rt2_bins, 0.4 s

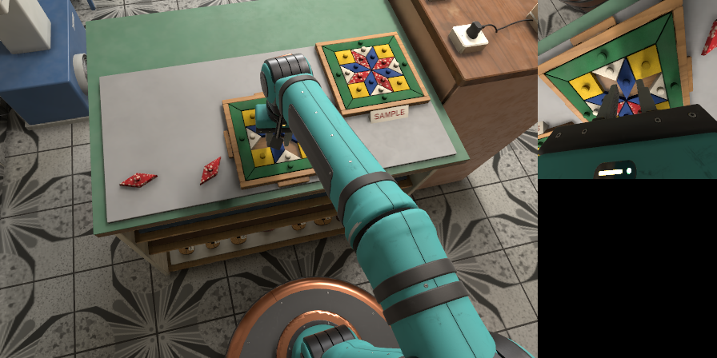R 569 35 61, 0 0 -100, 16 99 0, 31. Base. Camera 147 191 815, 39 -14 -91, -22 -97 5

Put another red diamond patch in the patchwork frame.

0 118 200 133 128 128 181 183 128 128 128
